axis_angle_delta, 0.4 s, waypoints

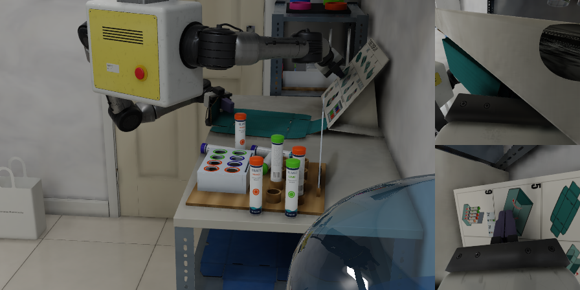R 832 -236 1002, 74 -21 -63, 44 -57 70, 0. L 460 18 911, -28 -95 -15, 96 -29 1, 0. Base. Camera -1293 -1208 1528, 76 56 -34, 59 -81 0

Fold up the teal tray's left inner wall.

right position: 0.0 -0.4 -0.7; rotation: 0.51 0.52 0.69 0.2; gripper: 0.5
left position: -0.2 -0.1 -0.1; rotation: 0.55 0.44 0.71 0.5
base: 0.0 0.0 0.0
